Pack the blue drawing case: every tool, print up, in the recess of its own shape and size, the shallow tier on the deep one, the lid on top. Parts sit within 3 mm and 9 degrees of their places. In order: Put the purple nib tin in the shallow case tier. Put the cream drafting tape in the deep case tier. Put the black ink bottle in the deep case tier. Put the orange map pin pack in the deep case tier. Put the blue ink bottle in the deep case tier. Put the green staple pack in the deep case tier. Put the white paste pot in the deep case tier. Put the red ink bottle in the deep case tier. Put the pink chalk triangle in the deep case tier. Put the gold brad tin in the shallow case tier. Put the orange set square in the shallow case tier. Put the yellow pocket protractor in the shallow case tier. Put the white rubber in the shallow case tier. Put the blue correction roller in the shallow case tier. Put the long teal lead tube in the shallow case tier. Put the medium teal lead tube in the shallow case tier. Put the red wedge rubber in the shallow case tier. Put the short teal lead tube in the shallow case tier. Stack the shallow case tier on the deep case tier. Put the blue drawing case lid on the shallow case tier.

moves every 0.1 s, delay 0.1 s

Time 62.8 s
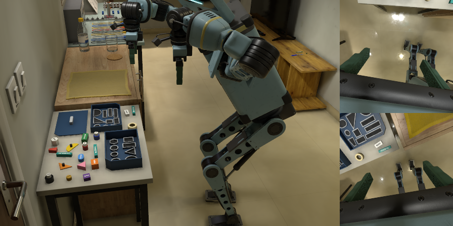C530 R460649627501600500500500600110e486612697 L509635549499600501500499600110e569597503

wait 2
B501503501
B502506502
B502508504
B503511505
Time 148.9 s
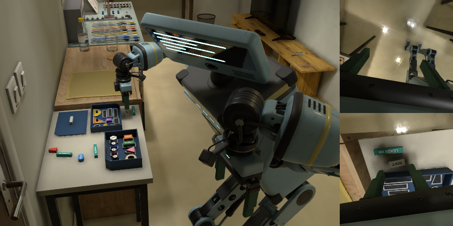C530 R452700607500600500529500404052e520638641 L536635395499600500463499593110e608597374

hold
hold
R499508500499501500500
R499517499499501499500e496503500
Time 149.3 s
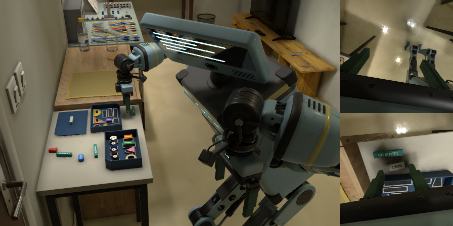C530 R452701607501600500529500404052e520638641 L536635395499600500463499593110e608597374

R500520500
R499517500
R500511500
R500505500
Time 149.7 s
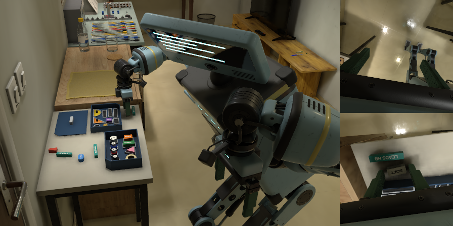C530 R452708607502600499528499404052e519639641 L535635395499600500463499593110e608597374

hold
hold
R500500500500500500460
R500500500500500500460
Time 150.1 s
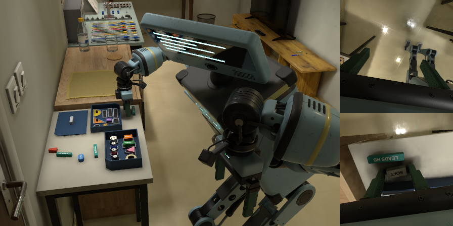C530 R452710607502600499528499404052e518639641 L536635395499600500463499593110e608597374

R500500500500500500460
R500500500500500500490
R500498499500500500490
R500489500500500500490
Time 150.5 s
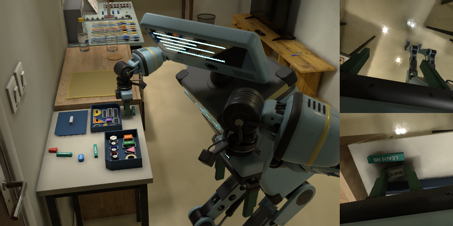C530 R452710607502600499528499404037e518639641 L536635395499600500463499593110e608597374

R500478500500500500490
R501471500
R500469499
R497480495500501500500e496503500
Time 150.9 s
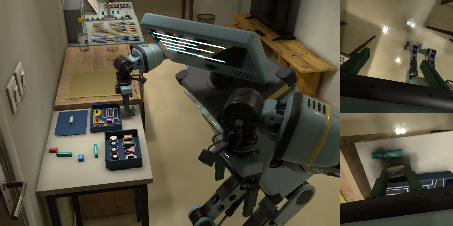C530 R452702607501600499528499404037e520638641 L536635395499600500463499593110e608597374

R493493488500502500500
R488500477500504500500
R483501468500506500500
R482503465500506500500
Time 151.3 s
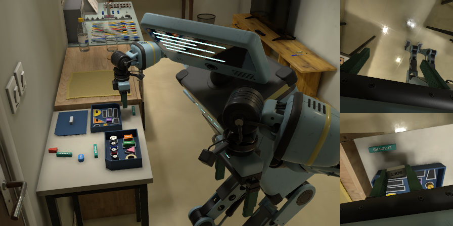C530 R449696601501600499525499403037e515639640 L536635395499600500463499593110e608597374

R484505468500505500500
R489508479500504500500
R494509490
R498506496
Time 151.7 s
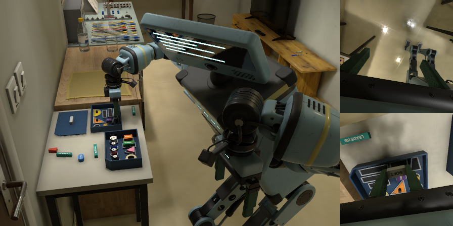C530 R443699589502600500518500402037e502638636 L535635394499600500463499593110e608597374

hold
hold
hold
R501506500
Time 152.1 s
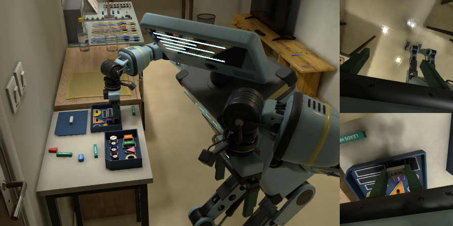C530 R442700588502600500517499401037e501638636 L536635395499600500463499593110e608597374

R501514500
R501517500
R501516500
R500512500
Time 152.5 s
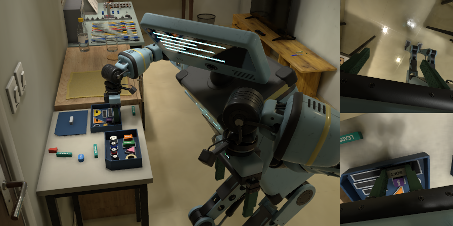C530 R443706588502600500517499401037e501638636 L536635395499600500463499593110e608597374

R500509500
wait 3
R500500500500500500500
hold
hold
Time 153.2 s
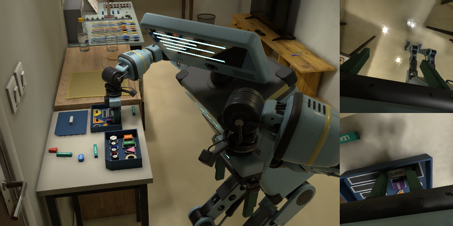C530 R442708588501600500517499401037e500638636 L536635395499600500463499593110e608597374

hold
R500500500500500500511
hold
hold
hold
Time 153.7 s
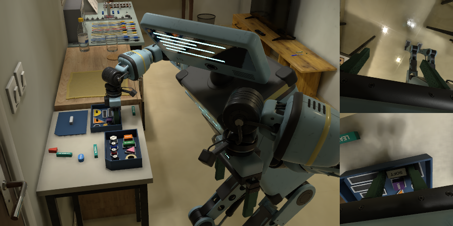C530 R442708588501600500517499401048e500638636 L536635395499600500463499593110e608597374

R500496500
R500486500
R499476497500498500500
R496471490500493500500
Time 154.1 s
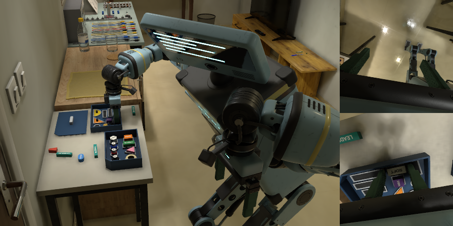C530 R442704588501600500517499402048e501638636 L536635395499600500463499593110e608597374

R492474479500485500490
R485486463500475500500
R480496450500466500500
R477501443500461500500
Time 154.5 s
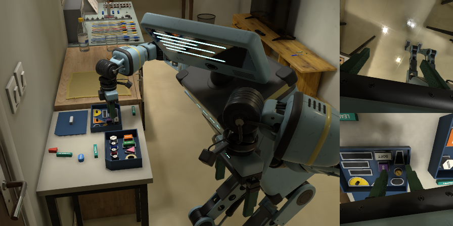C530 R438695576501600499544499410038e493637632 L536635395499600500463499593110e608597374

R476501440500459500500e450496463
R477500440500459500500e453496458
R476499440500458501500
R477501439500458500500
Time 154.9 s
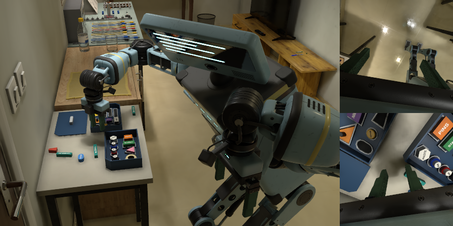C530 R427696551502600500588499452038e472636617 L536635395499600500463500593110e608597374

R477503442500460500500
R480510449499465501500
R484516460499472501500
R490516475500483501500
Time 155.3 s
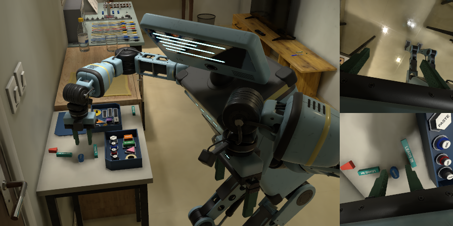C530 R418699527501600500600499506038e457637595 L536635394499600500463499593110e608597374

R495513489500492501500
R498507497
R500502500499499500500
hold
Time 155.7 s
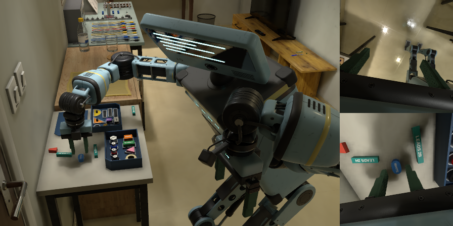C530 R416703523501600501598499518038e454640588 L536635395499600500463499593110e608597374

R500500500
R500503500
R500508500500499500500
R500513500e500503499
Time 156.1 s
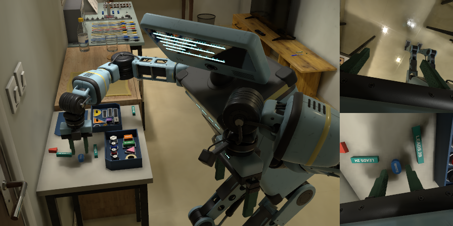C530 R416704523501600500598499518038e454640589 L536635395499600500463499593110e608597374

R500515500e500502499
R500513500
R500508500
R499503500500500500462
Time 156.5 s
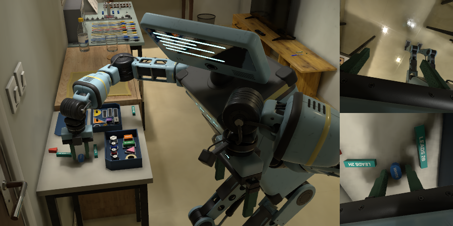C530 R416709523501600500598499519038e454642588 L536635395499600500463499593110e608597374

hold
hold
hold
R501496500
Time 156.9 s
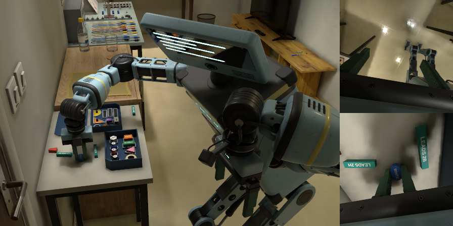C530 R416710523501600500598499519021e454642588 L536635395499600500463499593110e608597374

R501486500
R500474503
R501463510
R503462522
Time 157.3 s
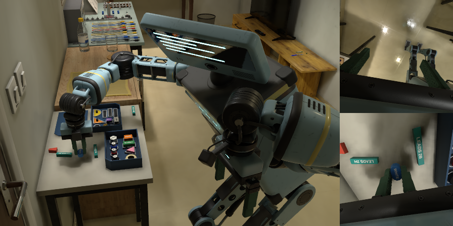C530 R416702524501600500598499519021e454640589 L536635395499600500463499593110e608597374

R504475538
R505490550500501500500
R506498558
R506500561501501499500
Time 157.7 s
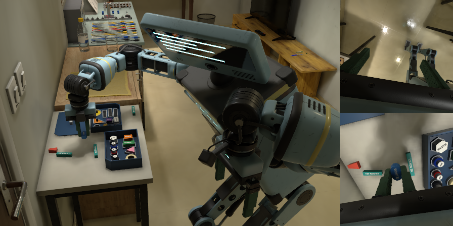C530 R418693541500600500598500518021e460636601 L536635395499600500463499593110e608597374

R507501561501501499500
R507501558
R506503551500501500500
R504506541
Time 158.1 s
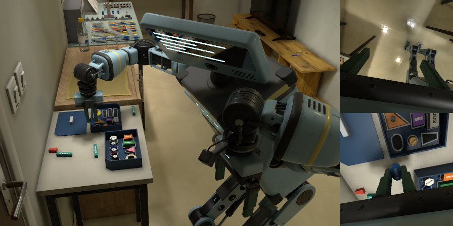C530 R421693566501600500598499517021e474637618 L536635395499600500463499593110e608597374

R502509525
R501508512
R500505504
R500501501
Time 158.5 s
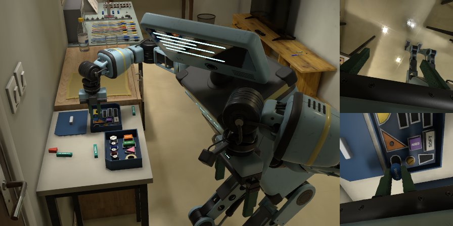C530 R422696576501600500599499517021e481638624 L536635395499600500463499593110e609597374

R500500500
hold
R500502500
R501507500
R501513500
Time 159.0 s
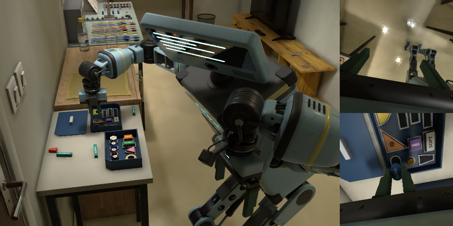C530 R422697576501600500599499517021e481638624 L536635395499600500463499593110e608597374

R501518500e498500499
R500519499
R498515499
R498512500
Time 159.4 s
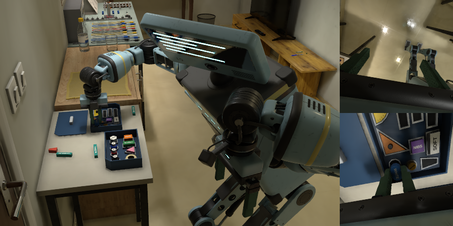C530 R422703576501600500599499517021e480638624 L536635395499600500463499593110e608597374

R499509500
R500508500
hold
hold
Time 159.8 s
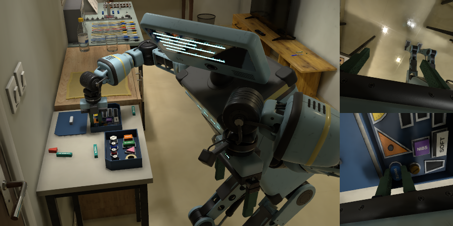C530 R422708576501600500599499517021e480639624 L536635395499600500463499593110e608597374

hold
R500501501500500500510
R500501501500500500503
R500496500
R500485499
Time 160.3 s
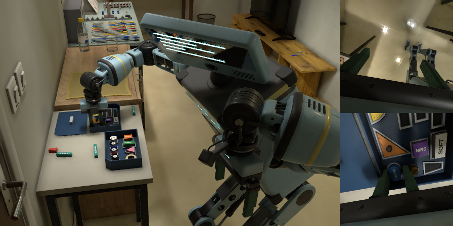C530 R422708576501600500599499517023e480639624 L536635395499600500463499593110e608597374

R500473497
R502467490
R504470477500499500505
R506483461500498500500
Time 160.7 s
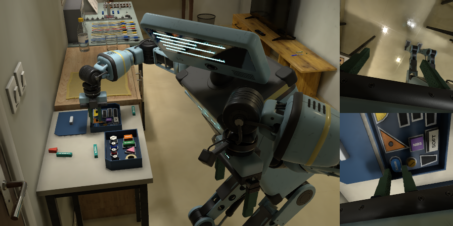C530 R422698574501600500599499517024e480637624 L536635395499600500463499593110e608597374

R507494447500498500500e474496476
R509500440500497499500e471496471
R509501440500497500500e471498468
R509504446500497500500e474500468
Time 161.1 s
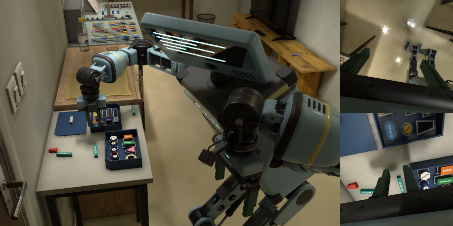C530 R425694553501600500598499520029e470636615 L536635395499600500463499593110e608597374

R507506457
R504508474500499500500
R502508487
hold
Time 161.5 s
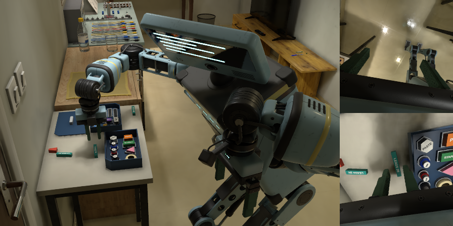C530 R428696535501600501597499523029e461636603 L536635394499600500463499593110e608597374

R500502499
hold
hold
R500506501
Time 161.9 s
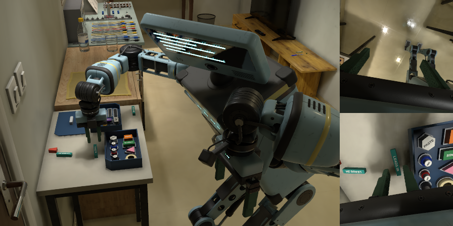C530 R428698534501600500597499523029e461637602 L536635395499600500463499593110e608597374

R499514501
R499521500
R500523499
R501520500
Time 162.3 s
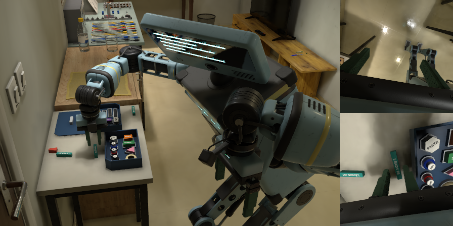C530 R428703534501600500597499523029e461639602 L536635395499600500463499593110e608597374

R500514500
R500508500
R500504500499500500471
hold
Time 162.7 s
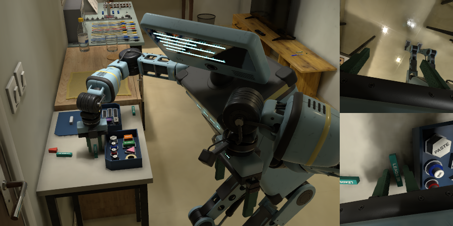C530 R428709534501600501597499523029e460642602 L536635395499600500463499593110e608597374

hold
R500500500
R500499500
R500489500
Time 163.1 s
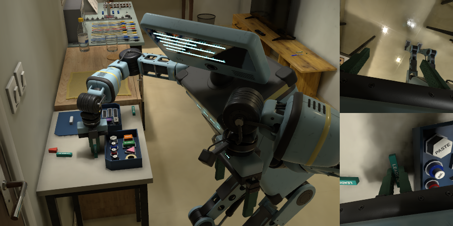C530 R428710534501600500597499523012e461642602 L536635395499600500463499593110e608597374

R500477500
R500467500
R500464502e501484502
R501475509
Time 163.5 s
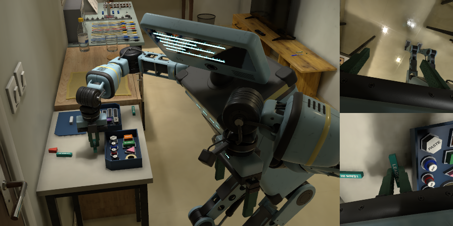C530 R428701534501600499597499523012e461639603 L536635395499600500463499593110e608597374

R503488519
R505498535
R507500551500501499500
R508500561501502499500
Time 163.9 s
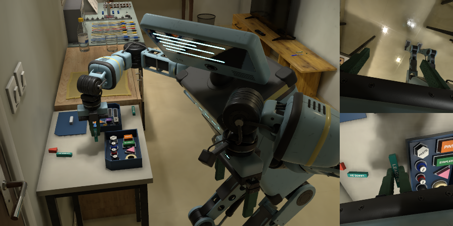C530 R429694542501600499597499523012e466636610 L535635394499600500463499593110e608597374

R509500565501502500500
R509500566500502500500
R509501566
R509501566500501500500
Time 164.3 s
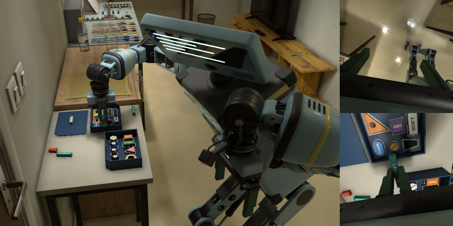C530 R433694569501600499598499520012e484637627 L536635395499600500463499593110e608597374

R509501565501502500500
R508505559
R507511549
R504513532500501500500
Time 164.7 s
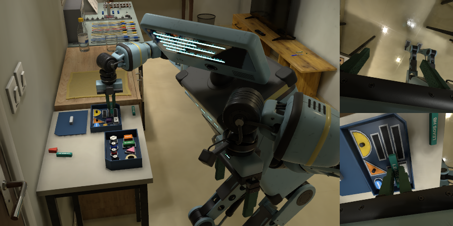C530 R437695597501600499598499518012e502637636 L536635395499600500463499593110e608597374

R502513517
R501508506
hold
hold
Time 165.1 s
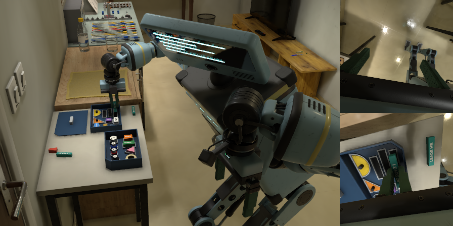C530 R438700606501600499598499517012e507637638 L536635395499600500463499593110e608597374

hold
R500506499
R499512499501500500500
R499515500e498504499 Le500500499
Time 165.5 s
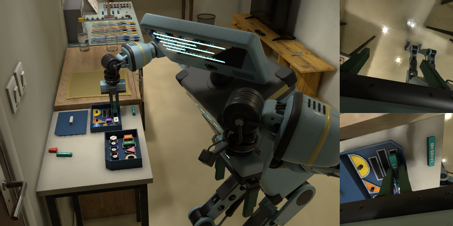C530 R439702606501600499598499517012e507637638 L536635395499600500463499593110e608597374

R500514500
R500511499
R500510499
R500505500
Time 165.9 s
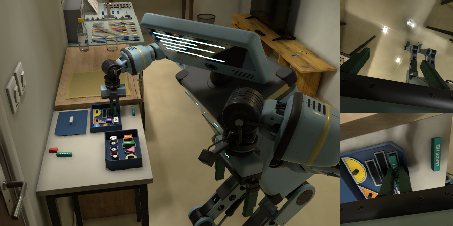C530 R438707605501600500598499517012e506638638 L536635395499600500463499593110e608597374

hold
hold
R500501500500500500510
R500501500500500500505
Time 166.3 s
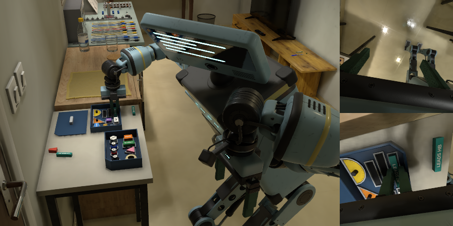C530 R438708605501600500598499517012e506638638 L536635395499600500463499593110e608597374

hold
hold
R500494500
R500484500
